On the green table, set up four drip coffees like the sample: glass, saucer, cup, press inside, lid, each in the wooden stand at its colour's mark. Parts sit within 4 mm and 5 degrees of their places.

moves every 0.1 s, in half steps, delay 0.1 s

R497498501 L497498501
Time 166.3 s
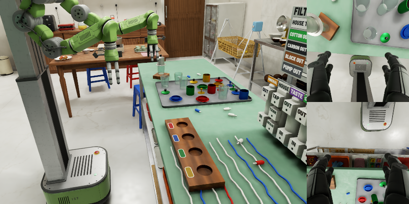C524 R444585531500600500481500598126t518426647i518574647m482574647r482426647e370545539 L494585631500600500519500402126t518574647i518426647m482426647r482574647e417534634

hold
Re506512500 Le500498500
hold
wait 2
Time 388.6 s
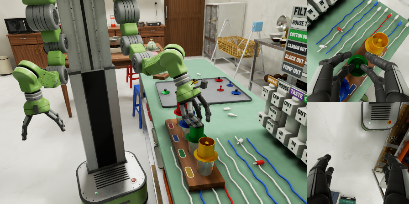C524 R380614452500600500592500540126t518426647i518574647m482574647r482426647e372577524 L537596429537587466433500426030t519523647i518477646m482485649r482515649e484563518

L500484504m500497498
L501472507r500502499
L506460518500496500500r500502499
L512458533502494501500
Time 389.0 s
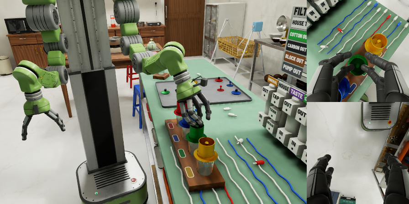C524 R380614452500600500592500540126t518426647i518574647m482574647r482426647e372577524 L537593429537587466433500426030t519523647i518477646m482483647r482516647e484562518

L523470559503490503500
L533490583505486504500
L540504597505482504500
L542514602505482504500
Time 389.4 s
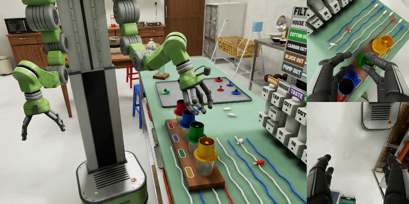C524 R380614452500600500592500540126t518426647i518574647m482574647r482426647e372577524 L541588440538588470438500422030t519523647i518477646m482482647r482518647e485562522

L541518604504480506500
L541520604504478506500
L540520601504478506500
L540520601505478504500
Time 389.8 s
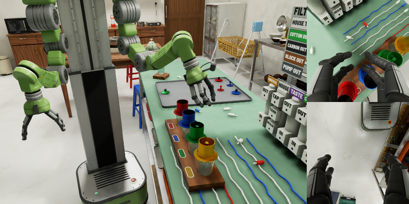C524 R380614452500600500592500540126t518426647i518574647m482574647r482426647e372577524 L550591461538589477449499414030t519523647i518477646m482482647r482518647e485566533

L542520602505476504500
L542518602504476506500
L541518604504476506500
L539518603504476506500
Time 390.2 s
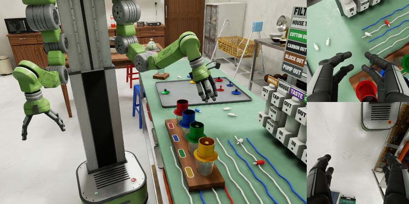C524 R380614452500600500592500540126t518426647i518574647m482574647r482426647e372577524 L559595482538591485464499407030t519523647i518477646m482482647r482518647e485569542

L540520601502474505500
L540518601502474505500
L540518601502474505500
L540518601502474505500
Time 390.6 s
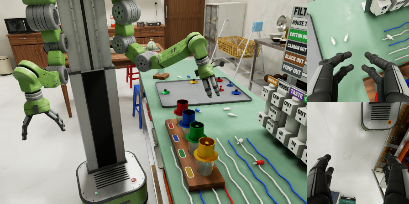C524 R380614452500600500592500540126t518426647i518574647m482574647r482426647e372577524 L568599504536593492481499402030t519523647i518477646m482482647r482518647e486570548

L540518601502472505500
L540518601502472505500
L540518601502474505500
L540516601500474504500
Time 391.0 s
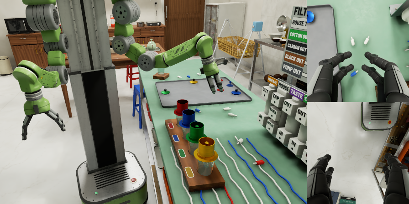C524 R380614452500600500592500540126t518426647i518574647m482574647r482426647e372577524 L576603525532595500500500400030t519523647i518477646m482482647r482518647e489570553

L540516601500474504500
L538518600500476504500
L538518600500476504500
L538518600500476506500
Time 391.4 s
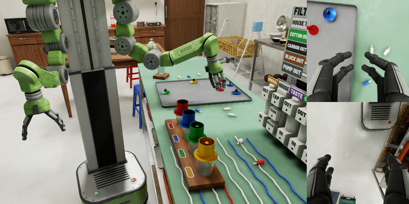C524 R380614452500600500592500540126t518426647i518574647m482574647r482426647e372577524 L585607546528596505518500402030t519523647i518477646m482482647r482518647e495570558

L540516601500476504500
L540516601498478504500
L540516601498478504500
L540516601498478504500
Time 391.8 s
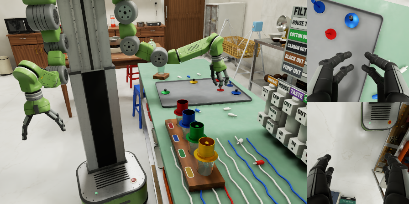C524 R380614452500600500592500540126t518426647i518574647m482574647r482426647e372577524 L594612567522597508535500406030t519523647i518477646m482482647r482518647e504567563

L540516601498480504500
L538516600498480504500
L535514593498482504500
L530510580499486502500
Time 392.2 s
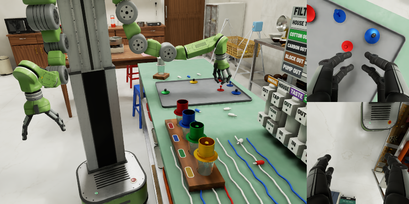C524 R380614452500600500592500540126t518426647i518574647m482574647r482426647e372577524 L602616588517598509548500413030t519523647i518477646m482482647r482518647e516562572

L520506556500490500500
L512504533
L505500515501498498500
hold
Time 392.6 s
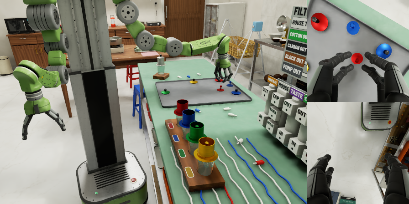C524 R380614452500600500592500540126t518426647i518574647m482574647r482426647e372577524 L608618601514599510555500417030t519523647i518477646m482482647r482518647e523557578

hold
hold
hold
hold
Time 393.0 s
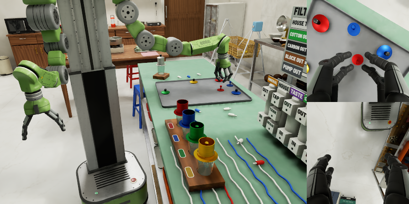C524 R380614452500600500592500540126t518426647i518574647m482574647r482426647e372577524 L608618601515598510555500417030t519523647i518477646m482482647r482518647e523557578

hold
hold
hold
L496498498
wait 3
L496506500m500495500r500505500
L494516500
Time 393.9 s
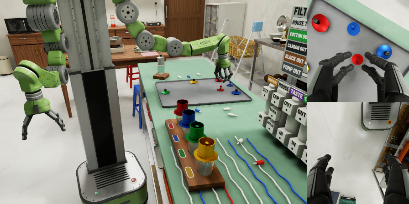C524 R380614452500600500592500540126t518426647i518574647m482574647r482426647e372577524 L608618601515598510555500417030t519523647i518477646m482482647r482518647e523557578

L494530500
L496536500
L497532501
L499522502
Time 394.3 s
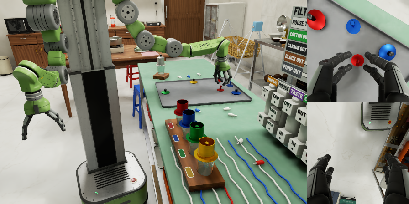C524 R380614452500600500592500540126t518426647i518574647m482574647r482426647e372577524 L607624601514598510555500417030t519523647i518477646m482478647r482523647e523559578

L497510501
hold
hold
hold
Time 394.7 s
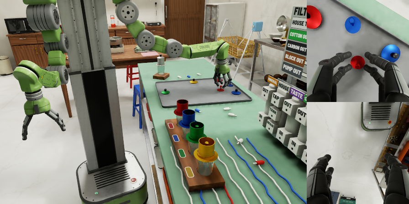C524 R380614452500600500592500540126t518426647i518574647m482574647r482426647e372577524 L607627601515598510555500417030t519523647i518477646m482477647r482523647e523560578

Lm500509500r500490500
Lm500510501r500491501
Lm500510500r500491501
Lm500509499r500491500
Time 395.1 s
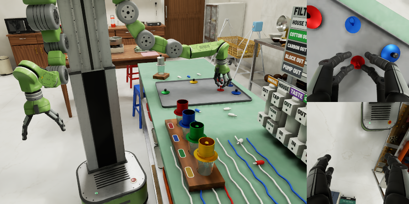C524 R380614452500600500592500540126t518426647i518574647m482574647r482426647e372577524 L607627601515598510555500417030t519524647i518477646m482484648r482516647e523560578

Lr500493499
Lm500507498r500491498
Lm500511497r500488496
Lm500514496r500485494
Lm500515495r500483493
Lm500517493r500483492
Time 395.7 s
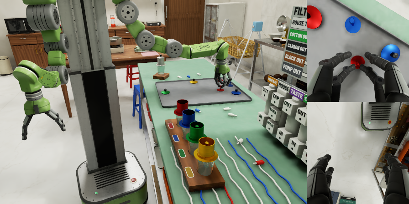C524 R380614452500600500592500540126t518426647i518574647m482574647r482426647e372577524 L607627601515598510555500417030t519523647i518477646m482488648r482511648e523560578

Lm500518492
hold
L498496499
L498486499
L496470498
L492450492500502500500
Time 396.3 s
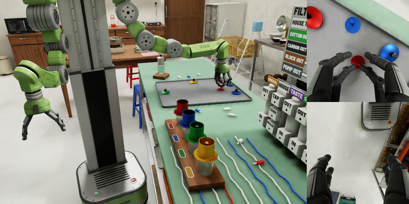C524 R380614452500600500592500540126t518426647i518574647m482574647r482426647e372577524 L607625601515598510555500417030t519523647i518477646m482488648r482511648e523560578

L484438480500504500500
L468444456499508502500
L456456434499512502500
L446466417499514502500
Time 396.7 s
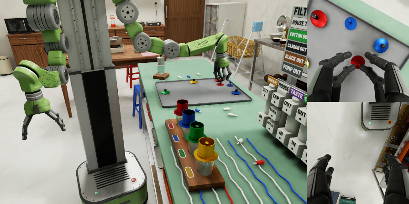C524 R380614452500600500592500540126t518426647i518574647m482574647r482426647e372577524 L603614594515598509552500414030t519523647i518477646m482488648r482511648e519560575

L442470411499516502500
L441472408499518502500
L441472408499520502500
L441472408499520502500
